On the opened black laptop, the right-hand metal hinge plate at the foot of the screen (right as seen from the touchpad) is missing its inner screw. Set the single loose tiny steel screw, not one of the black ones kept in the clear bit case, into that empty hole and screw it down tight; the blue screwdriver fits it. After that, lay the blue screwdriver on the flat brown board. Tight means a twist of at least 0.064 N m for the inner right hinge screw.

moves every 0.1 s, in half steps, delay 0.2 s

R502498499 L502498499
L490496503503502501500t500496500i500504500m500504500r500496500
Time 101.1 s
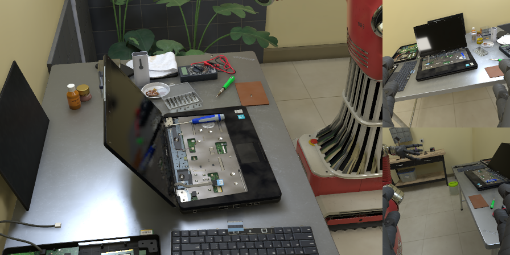C537 R579632672503512401401513498126t518426647i518574647m482574647r482426647e577702756 L627633518403521489494524597126t518574647i518426647m482426647r482574647e712698525

L470492507508506503500t500493500i500508500m500508500r500492500
L436486515520514503500t500490500i500510500m500510500r500490500
L404484523531520507500t500489500i500510500m500510500r500490500
L381486531539524506500t500491500i500510500m500510500r500490500
L370492536544524506500t500493500i500511500m500511500r500489500e446466458
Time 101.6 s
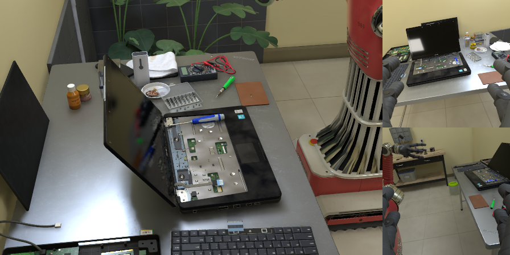C537 R579632672503512401401513498126t518426647i518574647m482574647r482426647e577702756 L615631521402519501503511599111t518564647i518436647m482436647r482564647e708694521

R501496502 L368498542549524504500t500495500i500511500m500511500r500489500
L368508546553524502500t500495500i500511500m500511500r500489500
L373516551555522498500t500494500i500511500m500511500r500489500
L375524554556520495500t500493500i500511500m500511500r500489500
Re502502499 L377534558560518494500t500492500i500512500m500512500r500488500e438466472
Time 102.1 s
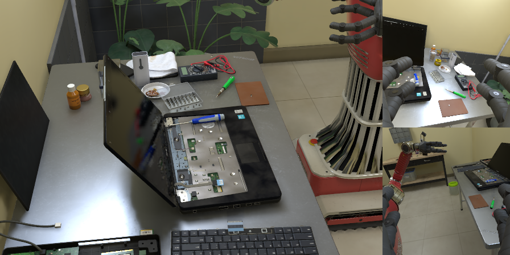C537 R579632672503512401401513498126t518426647i518574647m482574647r482426647e577702756 L577633534405509531525463589083t518552647i518454647m482454647r482546647e695684510

L379542558565516491500t500491500i500512500m500512500r500488500e432470474
L383550557569514489500t500491500i500512500m500512500r500488500
L390556553570510486500t500491500i500512500m500512500r500488500
L410550540559506487500t500491500i500505500m500505500r500495500
L444534522541502492500t500491500i500506500m500506500r500494500
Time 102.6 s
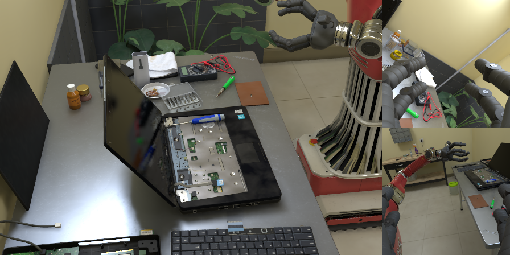C537 R579632672503512401401513498126t518426647i518574647m482574647r482426647e577702756 L546646549410495544528418549053t518539647i518471647m482471647r482529647e676674503

L467520510527498495500t500490500i500504500m500504500
L472516508522498495500
L472516508522498495500t500490497i500516495m500516495r500484495
L473516505522498495500t500498500i500501500m500501500r500499500
L473516509522500495500t500497500
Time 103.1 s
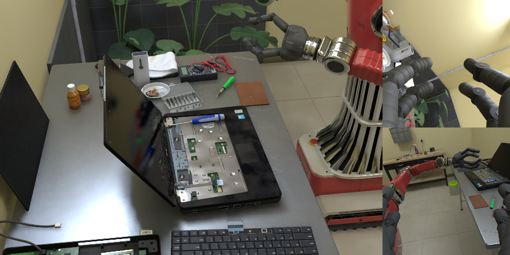C537 R579632672503512401401513498126t518426647i518574647m482574647r482426647e577702756 L537651552410490542524408530034t518527647i518477646m482477646r482523646e667671502

L472516508522498495500
L467518501529494494500
L461522495533490494500
L459526494535488493500
Re502502499 L458526493537488492500e456512503
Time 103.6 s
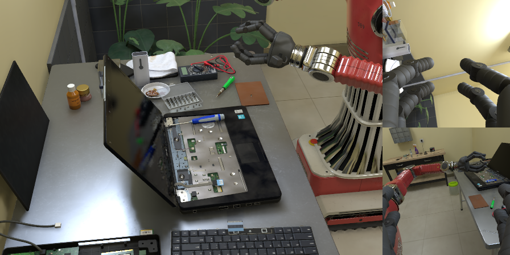C537 R579632672503512401401513498126t518426647i518574647m482574647r482426647e577702756 L527657552408484535519402504032t518524646i518476647m482476647r482524647e659670502

L454524490541488492500e452516503
L432532465562474490500
L412540440581458487500
L420532416586444484500
L437530402586438480500
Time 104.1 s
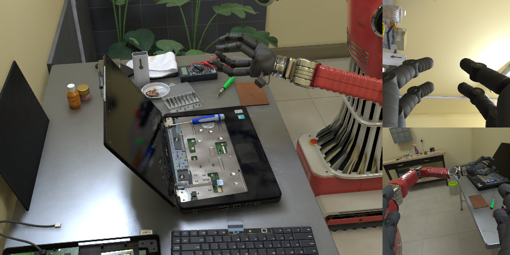C537 R579632672503512401401513498126t518426647i518574647m482574647r482426647e577702756 L513664544402480509515408464032t518524646i518476647m482476647r482524647e644674503

L459532400584438472500
L477536413582444466500
L497540438580456458500
L514540466576468456500
L528538492575482454500e478504509
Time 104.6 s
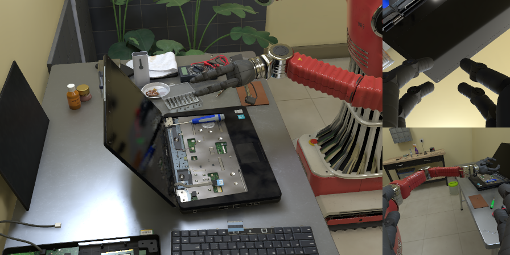C537 R579632672503512401401513498126t518426647i518574647m482574647r482426647e577702756 L504678519413526458527453416032t518524646i518476647m482476647r482524647e628675507

L537538515576494451500e481516507
R502498499 L539534527570504457500
L531518529550508470500
L520504521529508482500
L510500511514504493500
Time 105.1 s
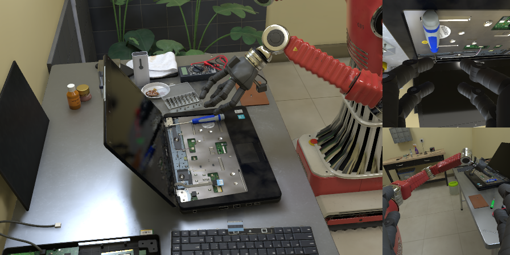C537 R579632672503512401401513498126t518426647i518574647m482574647r482426647e577702756 L511687524430569482521495402032t518524646i518476647m482476647r482524647e625675508

hold
hold
hold
L502496499
hold
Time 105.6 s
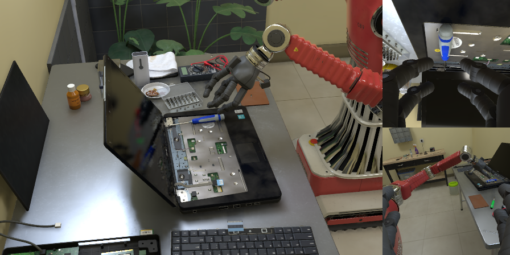C537 R579632672503512401401513498126t518426647i518574647m482574647r482426647e577702756 L512688525432573487519500402032t518524646i518476647m482476647r482524647e625675508

L504492498
hold
hold
hold
L496510502
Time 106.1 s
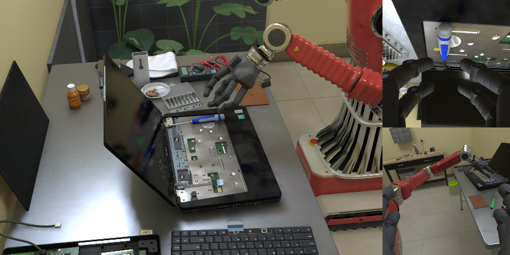C537 R579632672503512401401513498126t518426647i518574647m482574647r482426647e577702756 L513687525432572487519500402032t518524646i518476647m482476647r482524647e625675508

L492522502
L489536501
L489538501
L494534501
L497522499
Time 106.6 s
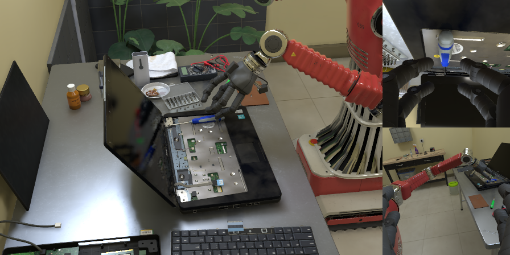C537 R579632672503512401401513498126t518426647i518574647m482574647r482426647e577702756 L510694525432573487519500402032t518524646i518476647m482476647r482524647e624677509

L502516499
L503508501
L503504501
Li500499500
hold
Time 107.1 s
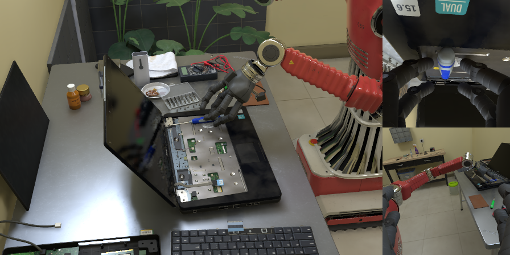C537 R579632672503512401401513498126t518426647i518574647m482574647r482426647e577702756 L510698525432572487519500402032t518524646i518476647m482476647r482524647e625679508

hold
L502498499
L502496499t500499500i500501500m500502500r500498500
Lt500496500i500504500m500505500r500494500
L503494501
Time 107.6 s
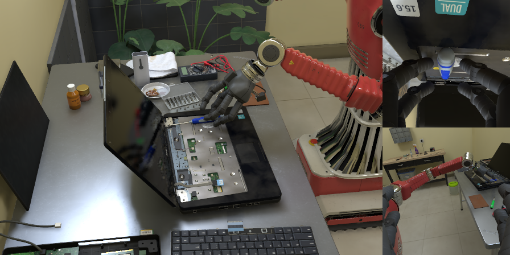C537 R579632672503512401401513498126t518426647i518574647m482574647r482426647e577702756 L510698525432572487519500402032t518524646i518476646m482477647r482524647e625679508

Lt500496500i500505500m500506500r500494500
Lt500496500i500505500m500506500r500494500
Lt500496500i500504500m500506500r500494500
Lt500496500i500505500m500506500r500494500
Lt500496500i500505500m500506500r500494500
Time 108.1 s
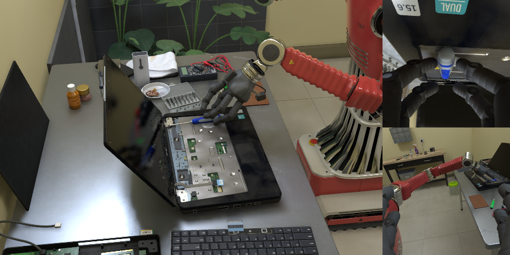C537 R579632672503512401401513498126t518426647i518574647m482574647r482426647e577702756 L510698525432572487519500402019t518517646i518482646m482485647r482515647e625678508

Lt500501500i500499500m500506500r500494500
L500498500t500501500i500499500m500506500r500494500
Lm500506500r500494500
Lt500493498i500510497m500509496r500491496
Lt500479491i500529486m500526484r500474484
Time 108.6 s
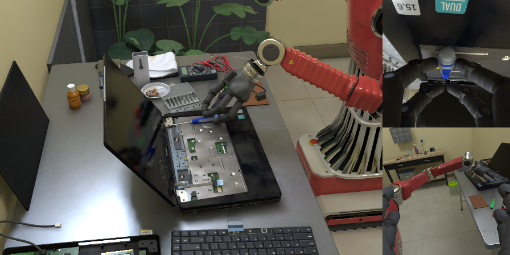C537 R579632672503512401401513498126t518426647i518574647m482574647r482426647e577702756 L510698525432572487519500402019t518517647i518482647m482493647r482507647e625678508

Lt500468482i500544471m500540468r500460468
Lt500465478i500547466m500543463r500457463
Lm500542464
hold
hold
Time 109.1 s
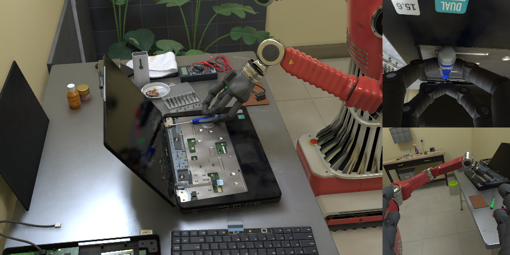C537 R579632672503512401401513498126t518426647i518574647m482574647r482426647e577702756 L510698525432572487519500402013t518514646i518485646m482495645r482504645e625678508

L505488502t500467480
L510476502
L515456503504496500500
L522444507513488502500
L528436515530474505500
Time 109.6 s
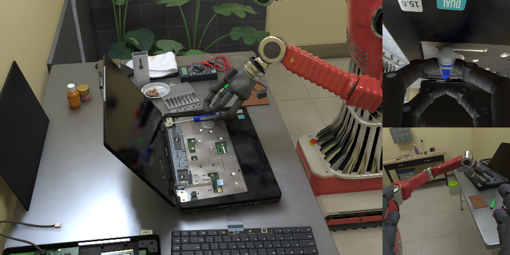C537 R579632672503512401401513498126t518426647i518574647m482574647r482426647e577702756 L511694526432573487520501402013t518514646i518485646m482495645r482504645e625677508

L533436521546458505500
L536438526560446507500
L538444530567440508500e510486497
L542448532572436508500
L543454534570436504500
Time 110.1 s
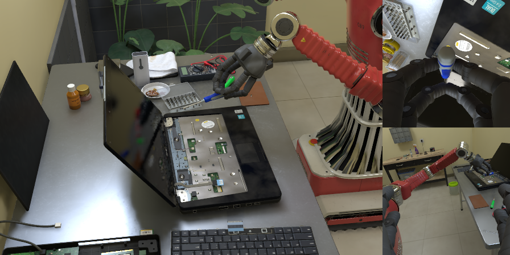C537 R579631672504512401401513498126t518426647i518574647m482574647r482426647e577702756 L521677532432573493557547432013t518514646i518485646m482495645r482504645e626674508

L542466537572436503500
L542468537573436502500
L545472539572434501500
L545480544572434499500
L543488548573434498500e512500494
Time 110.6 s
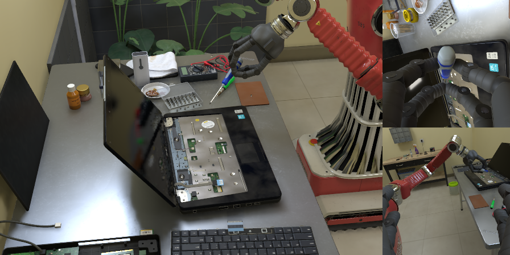C537 R579632672503512401401513498126t518426647i518574647m482574647r482426647e577702756 L530670541431573499573569502013t518514646i518485646m482495645r482504645e629673507

L543492548573436498500e517496493
L542496550572436496500
L542500555573436493500
L542506555572436492500
L536510551568440492500
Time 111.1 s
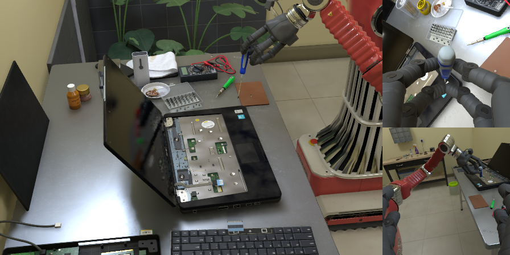C537 R579632672503512401401513498126t518426647i518574647m482574647r482426647e577702756 L541669555431572507550540577013t518514646i518485646m482495645r482504645e631673506

L528514542553454493500
L520522530538466496500
L510522515521482498500
L505516506
hold
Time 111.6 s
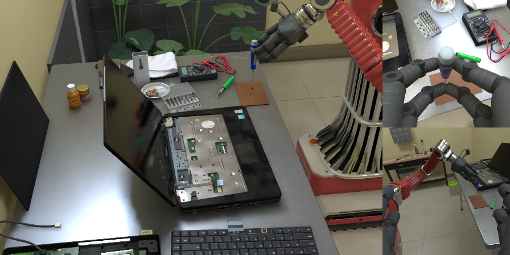C537 R579632672503512401401513498126t518426647i518574647m482574647r482426647e577702756 L547674564431572511516500599013t518514646i518485646m482495645r482504645e633675505

L502500499
hold
hold
L501502502
L501508502498498501500
L500512500
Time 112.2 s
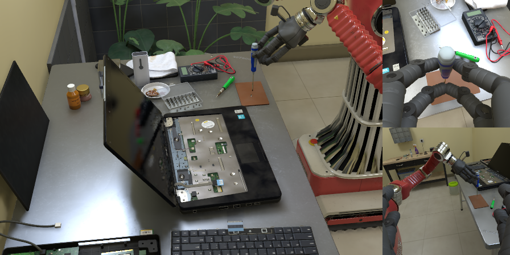C537 R579632672503512401401513498126t518426647i518574647m482574647r482426647e577702756 L547675564431572512517500599013t518514646i518485646m482495645r482504645e634675505

L500510500
L501508502
L501504502
hold
L502498499
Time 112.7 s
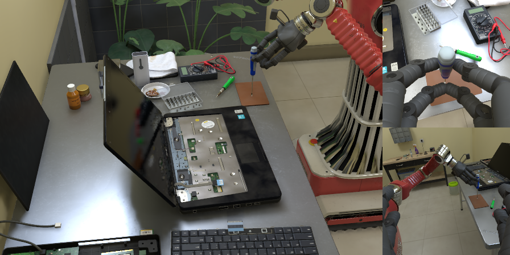C537 R579632672503512401401513498126t518426647i518574647m482574647r482426647e577702756 L547678564431572510516501599013t518514646i518485646m482495645r482504645e635676505

hold
hold
L503486501
L500474500
L497456499500498500500
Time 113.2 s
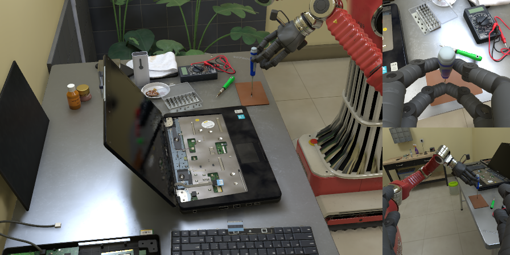C537 R579632672503512401401513498126t518426647i518574647m482574647r482426647e577702756 L547677564431572510516501599013t518514646i518485646m482495645r482504645e635676505

L490444494500492500500
L466440482500480496500
L436448468501468493500e417480535
L408458453502454490500e405472547
L392466444501442488500e400466559
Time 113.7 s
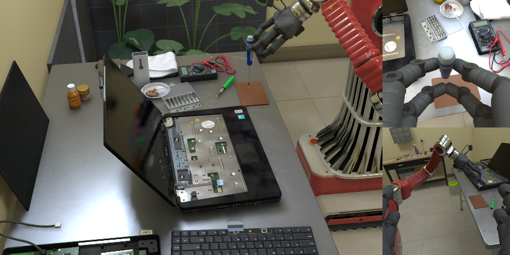C537 R579632672503512401401513498126t518426647i518574647m482574647r482426647e577702756 L537665559433574500499500600013t518514646i518485646m482495645r482504645e621673510

L385474440500438491500e404466566
L386480438497436495500e414466568
L390490436496434500500e422466570
L394496440495436503500e430466573
L402500447494442505500
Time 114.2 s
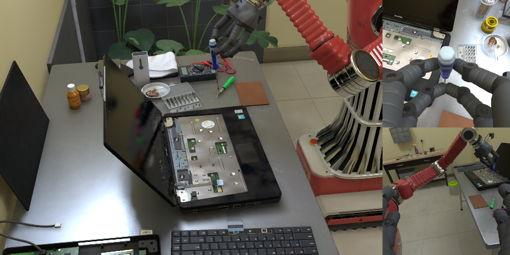C537 R579632672503512401401513498126t518426647i518574647m482574647r482426647e577702756 L508661542448579466447501585013t518514646i518485646m482495645r482504645e597664526

L414504452492448506500
L423508457491452509500
L434512464491458509500
L440516468491464509500
L456524476492474506500
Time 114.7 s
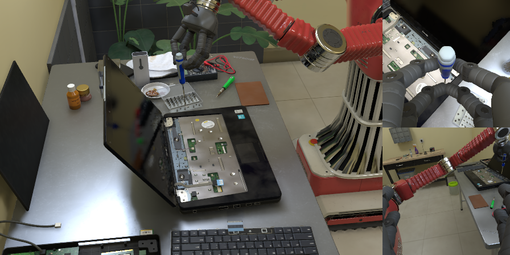C537 R579632672503512401401513498126t518426647i518574647m482574647r482426647e577702756 L490663531463575445418502557013t518514646i518485646m482495645r482504645e582657547

L471530484494482505500
L486528491
L496520497
L501510497499500503500
L502502499
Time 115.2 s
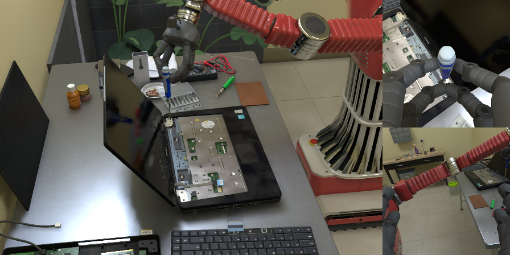C537 R579632672503512401401513498126t518426647i518574647m482574647r482426647e577702756 L483670527470572437411502545013t518514646i518485646m482495645r482504645e578657556

hold
hold
L501498502
L501502502
L499504503
L500504500501502502500i499547466
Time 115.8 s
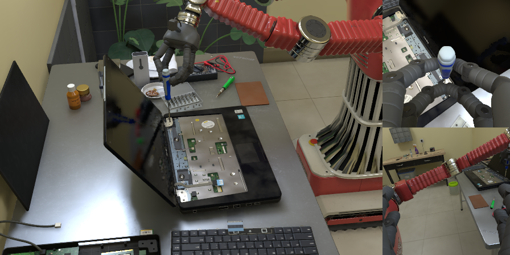C537 R579632672503512401401513498126t518426647i518574647m482574647r482426647e577702756 L483671527469571437411501545013t518514646i518485646m482495645r482504645e578658556

hold
hold
hold
hold
L503498501
L503500501i499546466
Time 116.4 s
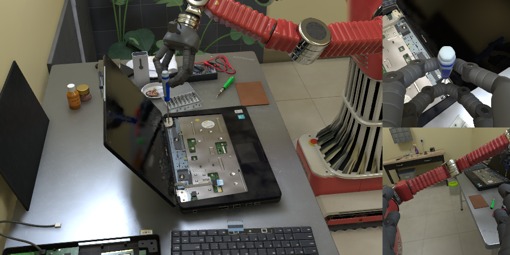C537 R579632672503512401401513498126t518426647i518574647m482574647r482426647e577702756 L483672527468571438411500546013t518514646i518485646m482495645r482504645e578659555

Li499546466
L502502499t501468480i499547466
L503502501i499547466
L503502501i499546466
Li499546466
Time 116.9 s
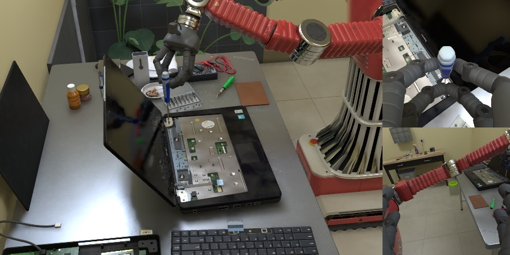C537 R579632672503512401401513498126t518426647i518574647m482574647r482426647e577702756 L483673527468571438411500546013t519514645i518485646m482495645r482504645e578660554

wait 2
L502498499
hold
L504498498500506500500
L506500499501516502500e515508460
L510500497499526503500
L514500497498534505500
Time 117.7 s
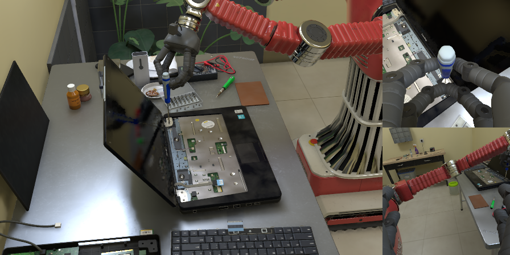C537 R579632672503512401401513498126t518426647i518574647m482574647r482426647e577702756 L483673527466571438412500548013t519514645i518485646m482495645r482504645e580661551

L512500498498536505500
L514500497498538505500
L514500497497538506500
L516502496495538507500
L516502496495538507500
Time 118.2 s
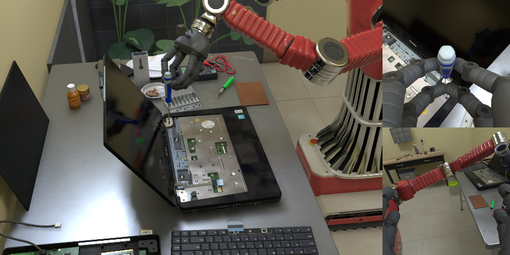C537 R579632672503512401401513498126t518426647i518574647m482574647r482426647e577702756 L486673527446568450431499572013t519514645i518485646m482495645r482504645e590668534

L514502497497538506500
L512500496496538505500e546514458
L511500494494538505500e545510461
L511502494494536505500e542510464
L511500494495536503500
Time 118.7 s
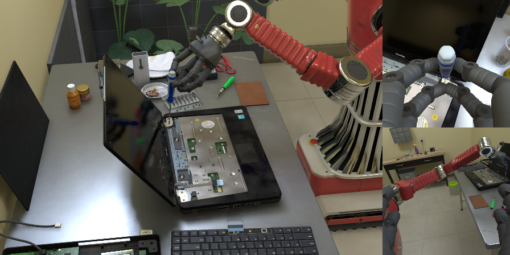C537 R579632672503512401401513498126t518426647i518574647m482574647r482426647e577702756 L489674527427561470462501592013t519514645i518485646m482495645r482504645e602673522

L507500496496530502500
L504500495496522502500
L503498496498512501500
hold
hold
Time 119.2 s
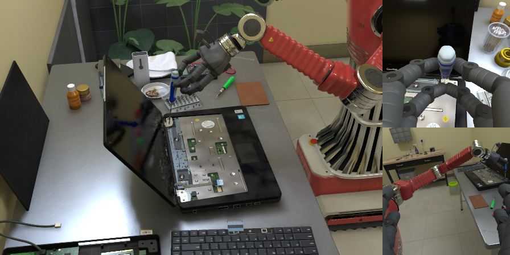C537 R579632672503512401401513498126t518426647i518574647m482574647r482426647e577702756 L490674526421559484484504599013t519514645i518485646m482495645r482504645e609675517

hold
L502498499500508500500
L501498497499516498500
L503498492496526497500
L501498493495532498500
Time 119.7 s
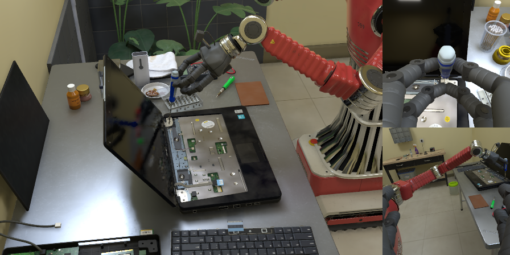C537 R579632672503512401401513498126t518426647i518574647m482574647r482426647e577702756 L490674526420559488489505599013t519514645i518485646m482495645r482504645e610675516

L502498490495536498500
L501498493496536497500
L501498493496536497500
L499498494495536498500
L498498492495538498500
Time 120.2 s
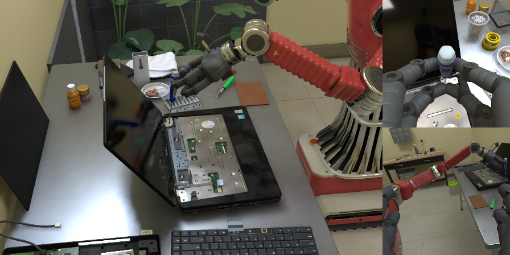C537 R579632672503512401401513498126t518426647i518574647m482574647r482426647e577702756 L490674524421561510519509598013t519514645i518485646m482495645r482504645e610674516

L498498492495536498500
L498498492494536497500
L498498492494536497500
L497498495494536497500
L497498495495534498500
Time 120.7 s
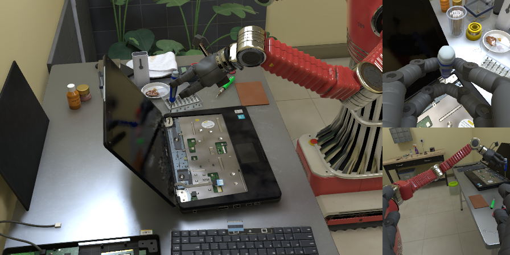C537 R579632672503512401401513498126t518426647i518574647m482574647r482426647e577702756 L490674523429563532550513586013t519514645i518485646m482495645r482504645e604672520

L495498496495530498500
L498498496496522497500
Lt499468480i501546466
Li501546466
L502498499500500500500i501546466
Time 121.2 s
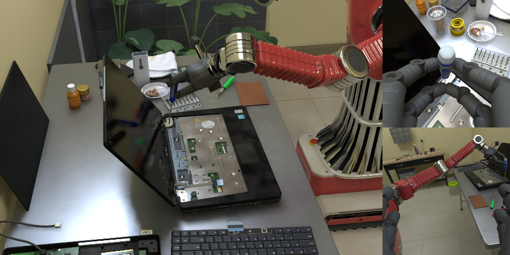C537 R579632672503512401401513498126t518426647i518574647m482574647r482426647e577702756 L489674522439565545568515572013t519514645i518485646m482495645r482504645e595664528

Li501546466
Li501546466
Li501546466
L502494499i501546466
L502488499499498498500i501546466
L503488501500486500500i501546466
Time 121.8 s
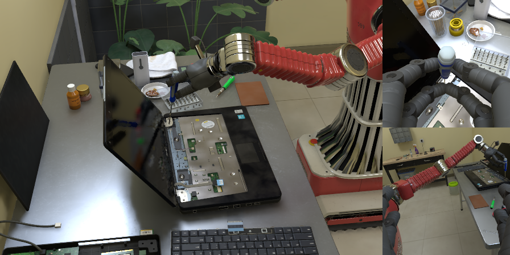C537 R579632672503512401401513498126t518426647i518574647m482574647r482426647e577702756 L490674522439565545568515571013t518514645i518485646m482495645r482504645e595664528

L507488505504472503500i501546466e542532455
L510494506506458503500i501546466e559540444
L510494511508452503500i501546466
L507496514511446503500i501546466
L506496515512440505500i501546466
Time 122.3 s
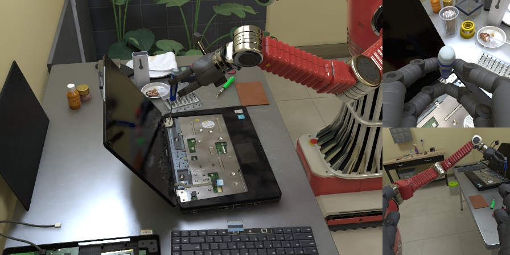C537 R579632672504512401401513498126t518426647i518574647m482574647r482426647e577702756 L490672523427563526542513590013t518514645i518485646m482495645r482504645e605671519

L505496518512436505500i501546466e513532491
L503496519512432505500i501546466e484544513
L498498517513424504500i501546466e465536527
L498494517513418504500i501546466e451516539
L494494519514410506500i501546466e432496556
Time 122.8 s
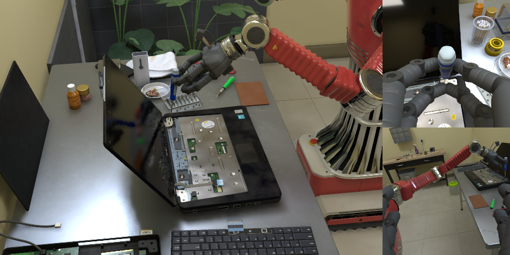C537 R579632672503512401401513498126t518426647i518574647m482574647r482426647e577702756 L490673526420560489490504599013t518514645i518485646m482495645r482504645e607679518

L489496517514404506500i501546466
L488496515514402506500
L486496516515404503500
L486496512513414504500
L489496508511428503500
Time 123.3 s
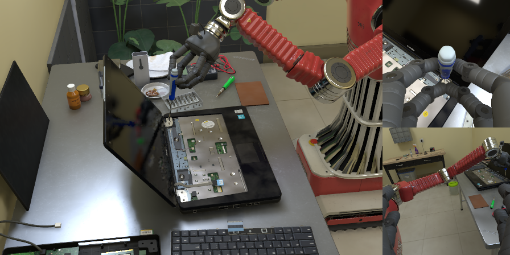C537 R579632672503512401401513498126t518426647i518574647m482574647r482426647e577702756 L488672529453562437416489553013t518514645i518485646m482495645r482504645e587675538

L493498504508444503500
L495498503507456501500
L497498504504470500500
hold
hold
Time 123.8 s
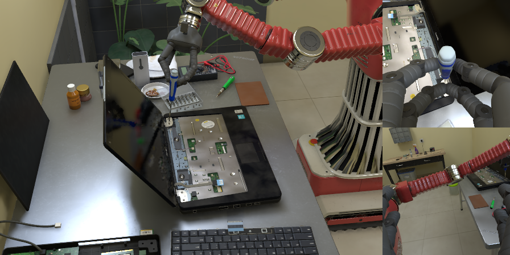C537 R579632672503512401401513498126t518426647i518574647m482574647r482426647e577702756 L486673529479565427402486515013t518514645i518485646m482495645r482504645e575664562

hold
hold
L502498499
L501498497
L501500497500498500500
